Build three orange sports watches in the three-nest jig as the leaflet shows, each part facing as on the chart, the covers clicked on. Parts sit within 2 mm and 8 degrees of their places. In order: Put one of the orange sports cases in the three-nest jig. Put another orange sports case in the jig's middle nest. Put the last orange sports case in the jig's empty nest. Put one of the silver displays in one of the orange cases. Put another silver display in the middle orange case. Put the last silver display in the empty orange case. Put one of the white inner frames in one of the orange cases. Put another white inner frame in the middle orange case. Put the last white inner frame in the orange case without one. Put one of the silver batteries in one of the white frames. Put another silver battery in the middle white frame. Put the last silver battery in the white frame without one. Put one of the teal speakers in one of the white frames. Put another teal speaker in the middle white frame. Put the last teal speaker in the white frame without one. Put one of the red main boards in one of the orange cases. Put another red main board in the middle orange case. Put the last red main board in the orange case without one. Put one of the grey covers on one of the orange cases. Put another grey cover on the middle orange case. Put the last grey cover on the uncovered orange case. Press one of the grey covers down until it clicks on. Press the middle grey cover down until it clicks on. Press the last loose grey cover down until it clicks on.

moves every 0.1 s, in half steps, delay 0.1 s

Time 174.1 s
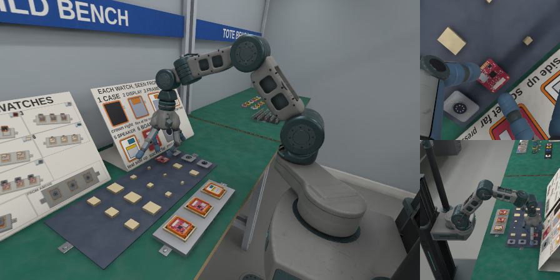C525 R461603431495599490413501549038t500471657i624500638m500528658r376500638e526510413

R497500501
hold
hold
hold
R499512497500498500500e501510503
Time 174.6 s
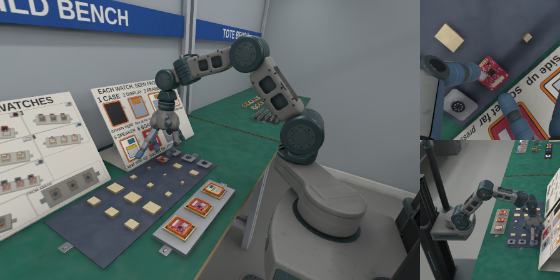C525 R461603431495599491413500549038t500471657i624500638m500528658r376500638e526510412

R497522495
R499524497
R499516497
R500512500
R500508500
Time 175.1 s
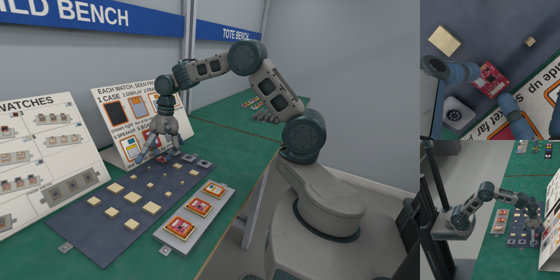C525 R460607431495599491413500549038t500471657i624500638m500528658r376500638e525513413

hold
hold
R500500500
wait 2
Rt500505500m500495500
hold
Rt500505500m500495500
Rt500505500m500495500
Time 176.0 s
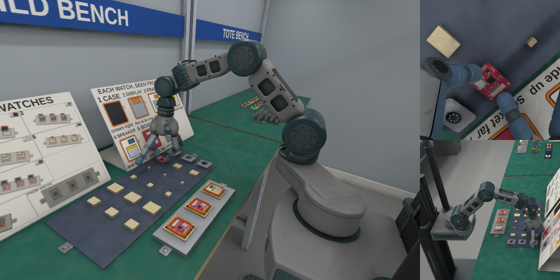C525 R460608431495599491413500549029t500476657i624500638m500524658r376500638e524513413

Rt500505500m500495500
Rt500505500m500495500
Rt500502499i499500501m500496498r501500501
Ri498500502r503500503
R500496500i497500503
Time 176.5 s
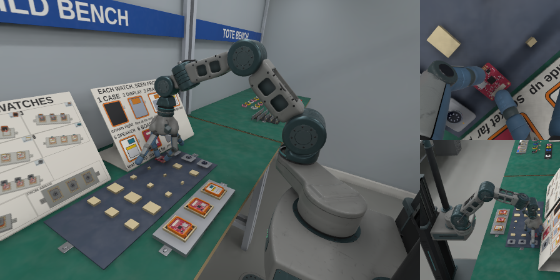C525 R460608431495599491413500549024t500478658i624500639m500522658r376500639e524513413

R500488500i497500503r503500502
R508474494
R521462481r502500502
R540464464i499500501r504500503
R560476450
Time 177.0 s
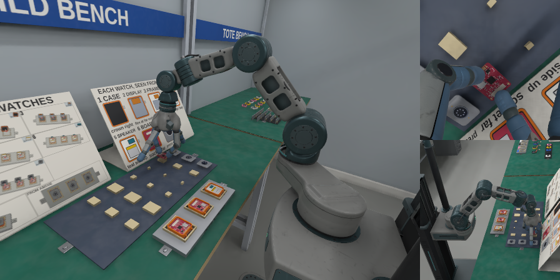C525 R463602428495599491413500549025t500478658i620500642m500522658r380500642e527510412

R571490440
R577498436
R577502434
R577502436
R575500435
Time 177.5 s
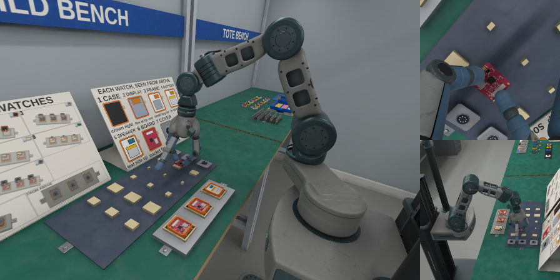C525 R482601412494599492413499549025t500478658i620500642m500522658r384500645e544499403

R575502435
R575502435
R575502435
R570502442
R560502450
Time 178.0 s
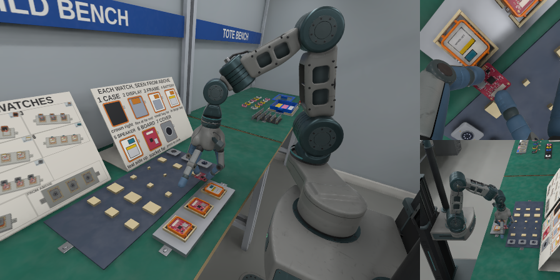C525 R502601395494599492413499549025t500478658i620500642m500522658r384500644e561493396

R543500463
R528500477
R514500490
hold
hold
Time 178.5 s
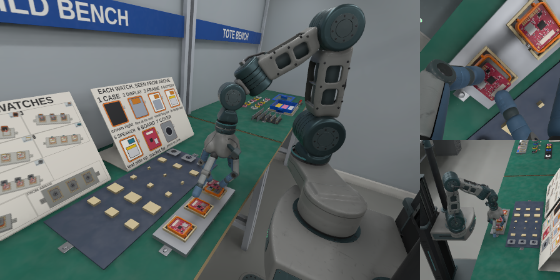C525 R511601388495599491413500549025t500478658i620500642m500522658r384500644e570491394

hold
R499508497
R499516497500502500500
R499518497
R500512500
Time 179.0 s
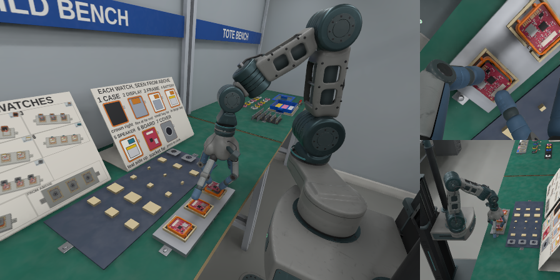C525 R511604387495599491413500550025t500478658i620500642m500522658r384500644e568491394

hold
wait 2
Rt500501499m500497499
Rt500497499i502500498m500502499r496500497
Rt500493500i504500497m500507500r494500495
Rt500492500i504500496m500509500r493500495
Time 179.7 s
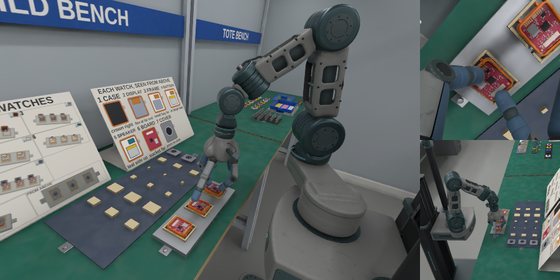C525 R511605387495599491413500550027t500476657i621500641m500522657r382500643e567491394

Rr495500496
Rm500504500
Rt500499500
hold
R499494502
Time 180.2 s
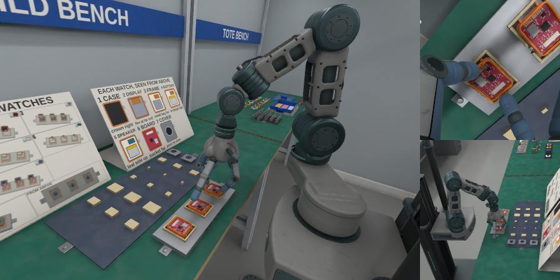C525 R511605387495599491413500549043t500469657i624500638m500531658r376500638e567491394

R498482506
R494478525
R490480553
R483488581
R479494600e483514526
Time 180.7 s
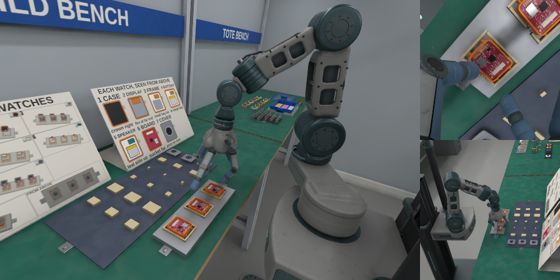C525 R509600395495599491413500549043t500469657i624500638m500531658r376500638e569491395

R477500608
R478504610
R479508600
R483512583502500501500
R488512557
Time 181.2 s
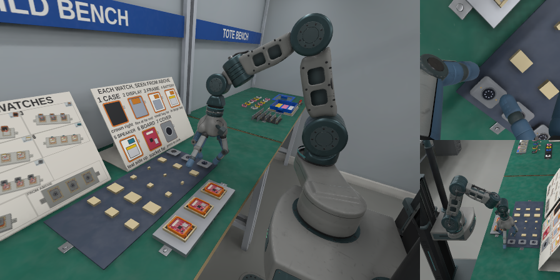C525 R503601424495599490413500549043t500469657i624500638m500531658r376500638e561496406

R492510533
R498506514
R499502504
R500500500
hold
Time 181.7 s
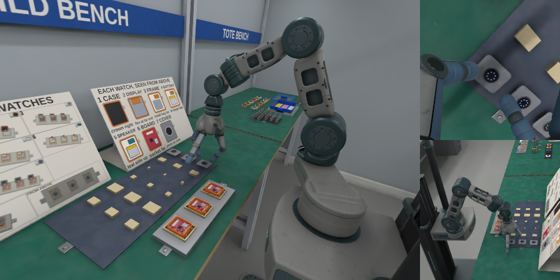C525 R502603429495599491413500549043t500469657i624500638m500531658r376500638e559498408

hold
R499512497500498500500
R497524495
R497524497500500500500
R499516497
R500510500
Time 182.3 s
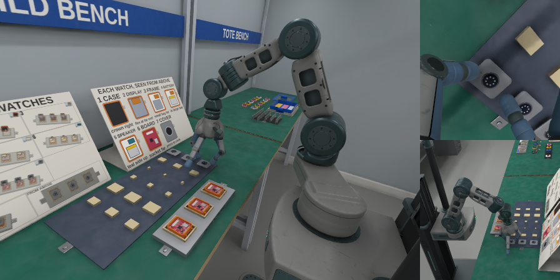C525 R502607428495599491413500549043t500469657i624500638m500531658r376500638e557498409

R500508500
hold
hold
hold
Rt500505500m500495500
hold
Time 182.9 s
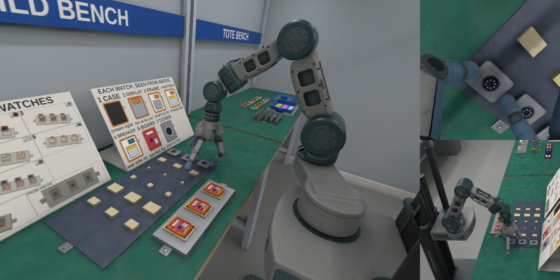C525 R502608428495599491413500549042t500469657i624500638m500531658r376500638e556499409

Rt500505500m500495500
Rt500505500m500495500
Rt500505500m500495500
Rt500505500m500495500
Rt500502499m500497499
Ri498500502m500496498r502500502
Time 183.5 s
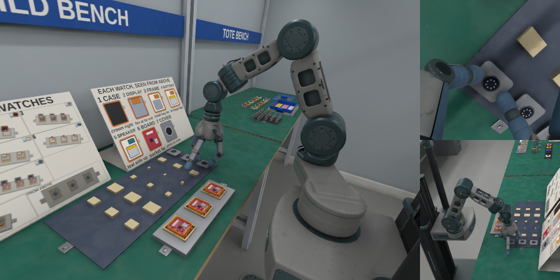C525 R502608428495599491413500549029t500477658i624500638m500525659r376500638e556499409

R498498499i497500503r503500503
R500488500r503500503
R499474489i497500502
R496462474
R490464446i498500502r501500501
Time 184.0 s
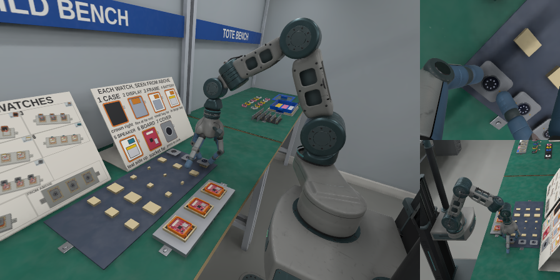C525 R502604427495599491413500549030t500476658i620500642m500525658r379500641e557498408

R486476418i496500503
R485490401
R484498397
R482500396
R483500394
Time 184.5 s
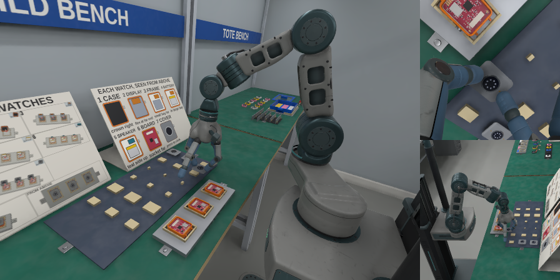C525 R498600404495600492413500549030t500476658i616500645m500525658r380500642e559494399

R483500394
R484500397
R482500396
R482500396
R482500396
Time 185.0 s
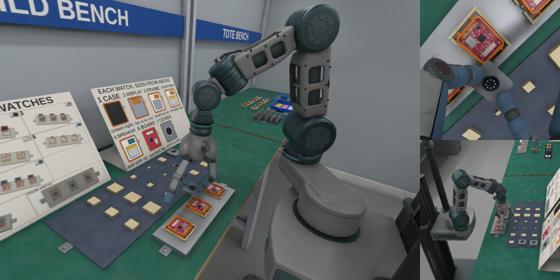C525 R493600376495600492413500549030t500476658i616500645m500525658r380500642e555493391

R484500397e470510468
R486502405
R490500419
R489500440
R494500465
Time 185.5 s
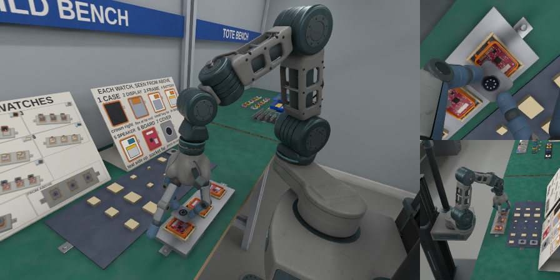C525 R489601351495600492413500549030t500476658i616500645m500525658r380500642e546495382

R498500485
R499500496
hold
hold
R498510499
R499522497500502500500
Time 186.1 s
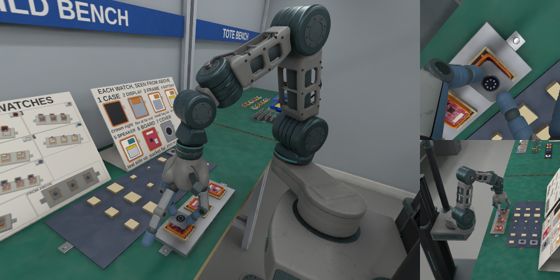C525 R489601349495599491413500549030t500476658i616500645m500525658r380500642e545495381

R499522497
R501512498
R500504500
hold
hold
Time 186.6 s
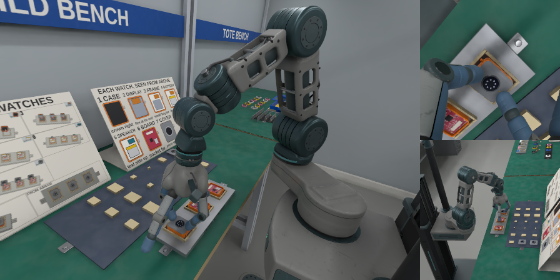C525 R488604348495599491413500550030t500476658i616500645m500525658r380500642e543496380

hold
Rt500502499i501500500m500497498
Rt500498499i504500497m500501499r498500498
Rt500494500i507500494m500505500r497500497
Rt500493500i507500494m500506500r496500496
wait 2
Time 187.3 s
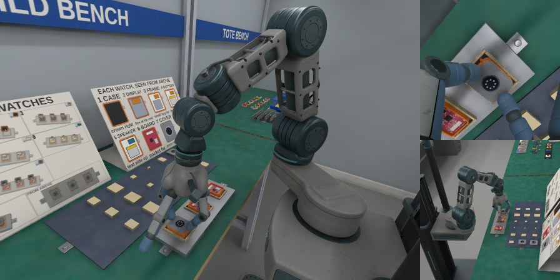C525 R488604348495599491413500550040t500470657i623500639m500529658r377500639e543496380

hold
hold
R501494503
R500484508
R500478527
R498480554
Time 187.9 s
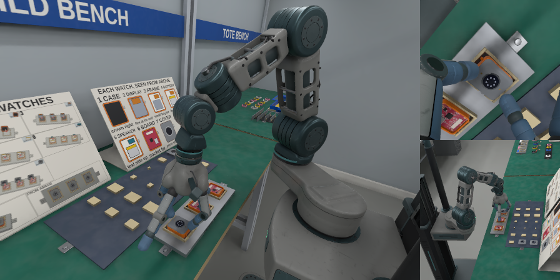C525 R488602349495599491413500550043t500469657i624500638m500531657r376500638e545495382

R498488581
R497494602
R497498610
R496500612500498500500
R497500610
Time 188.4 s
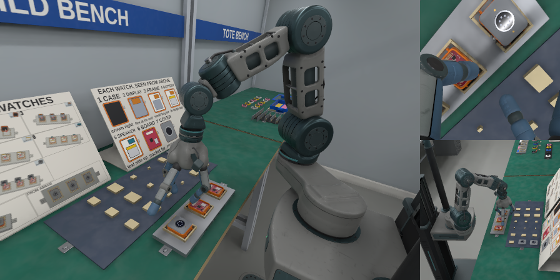C525 R488600370495599491413500550043t500469657i624500638m500531657r376500638e549494389

R496500612
R496500612
R496500612
R497500610
R497500610502498501500e496518541
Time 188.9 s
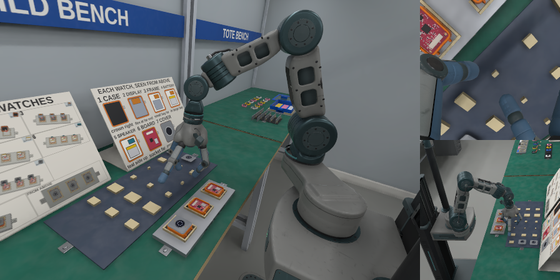C525 R487600400495599490413500549043t500469657i624500638m500531657r376500638e550496398

R496502612
R496504612
R496508599
R498512581
R499512556502500501500
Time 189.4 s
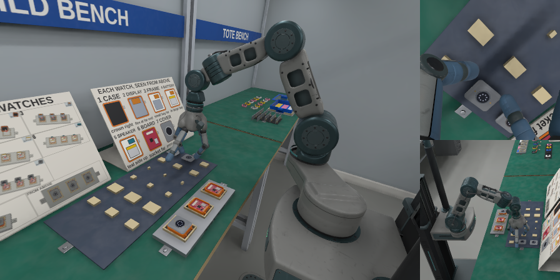C525 R486601429495599490412500547043t500469657i624500638m500531657r376500638e547501410

R498510533
R499506516
hold
R500500500
hold
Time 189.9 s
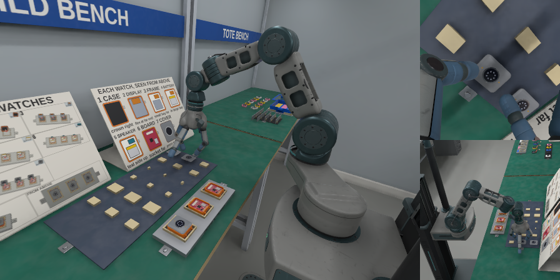C525 R486603438495599491412500547043t500469657i624500638m500531657r376500638e545503414

hold
R499512497
R497524495
R497524495
R499516497
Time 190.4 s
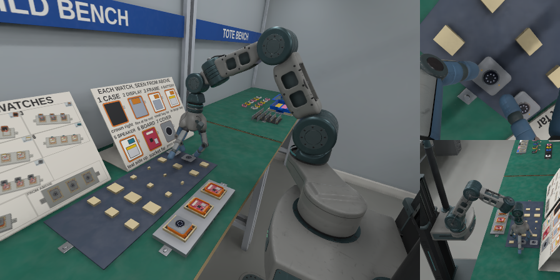C525 R486605437495599491412500547043t500469657i624500638m500531657r376500638e544504414

R498510499
R500508500
R500506500
hold
R500500500
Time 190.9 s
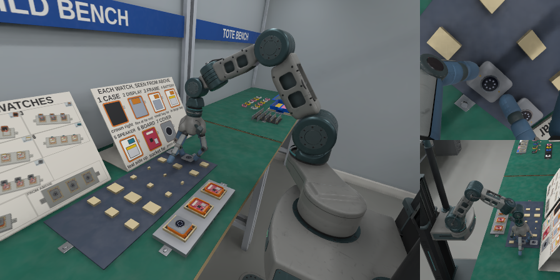C525 R486608437495599491412500547043t500469657i624500638m500531657r376500638e543505414

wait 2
Rt500505500m500495500
hold
Rt500505500m500495500
Rt500505500m500495500
Rt500505500m500495500
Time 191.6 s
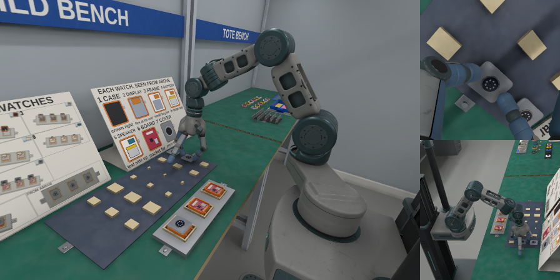C525 R486608437495599491412500547034t500474657i624500638m500526657r376500638e543505414

Rt500505500m500495500
Rt500502499m500497499
Ri498500502m500496498r502500502
R500498500i497500503r503500503
R500488500
R501474490i497500502r503500502
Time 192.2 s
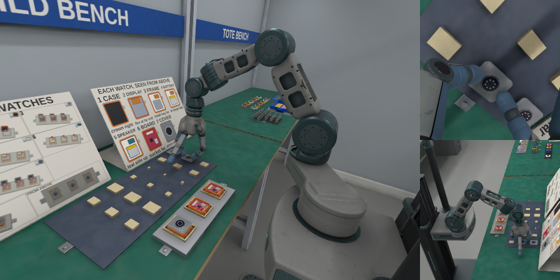C525 R486608437495599491412500547030t500476658i623500639m500524658r377500639e543505414

R504462474
R510462447i498500502r502500502
R517476419i496500503r504500503
R521490400
R522496396
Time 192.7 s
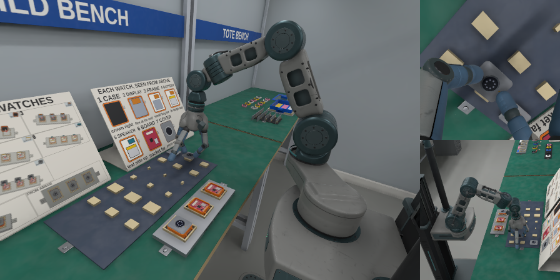C525 R488600423494599491412499548030t500476658i618500644m500524658r382500644e550498405

R522500396498502499500
R522500396
R521500393
R523500394
R522502396
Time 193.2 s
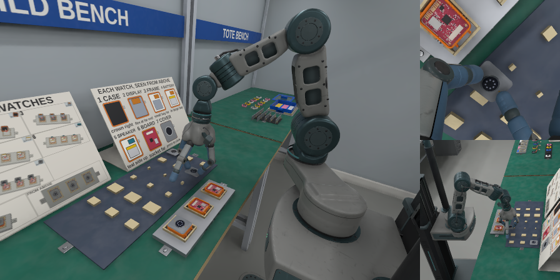C525 R493600398494599491412499548030t500476658i616500645m500524658r384500645e556494397

R522502396499502497500e513496477
R520500403e511500478
R516500421
R512500443
R507500464
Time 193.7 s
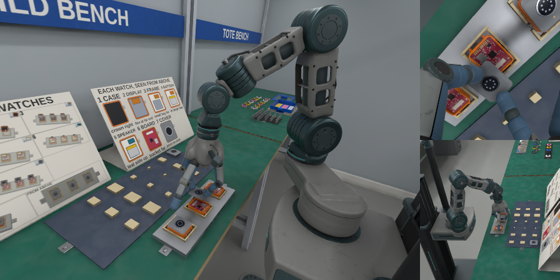C525 R499600373495600492413500550030t500476658i616500645m500524658r384500645e558493390

R503500484499500502500
R501500496
hold
hold
R498510499
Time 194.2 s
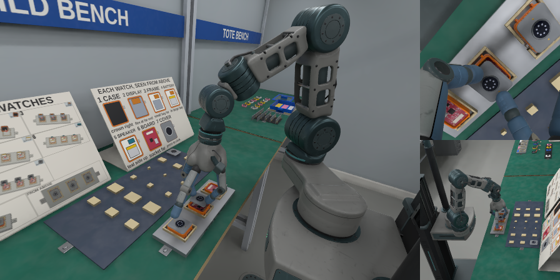C525 R500601368494599491413499550030t500476658i616500645m500524658r384500645e559492389

R497522497498498499500
R499522497
R500512500
hold
R499502502
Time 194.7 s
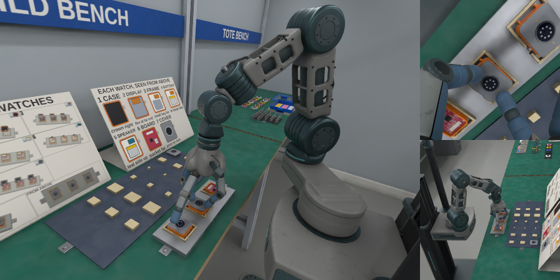C525 R499604368495599490413500549030t500476658i616500645m500524658r384500645e556493389

hold
hold
hold
Rt500502499i501500500m500497499r499500500
Rt500499499i504500497m500501499r496500497
Rt500495500i507500494m500505500r493500494
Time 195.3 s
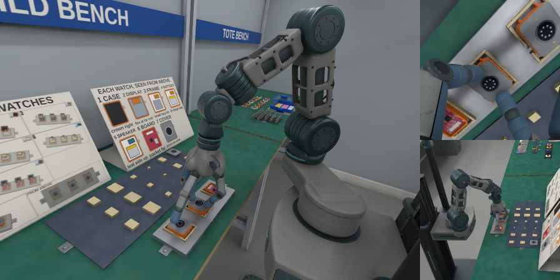C525 R499604368495599490413500549030t500475658i617500644m500524658r383500644e556493389

Rt500494500i507500494m500507500r493500494
hold
Ri502500498r498500498
hold
hold
R499494502
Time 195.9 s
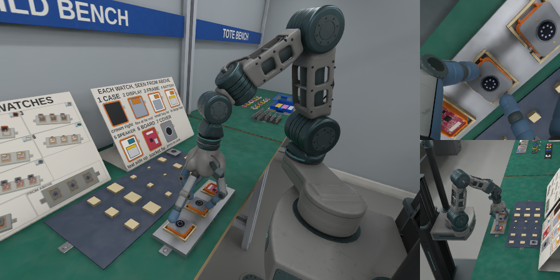C525 R499605368495599490413500549043t500469657i624500638m500531658r376500638e556493389

R498482506
R490478524
R480480550
R472488575
R468494590
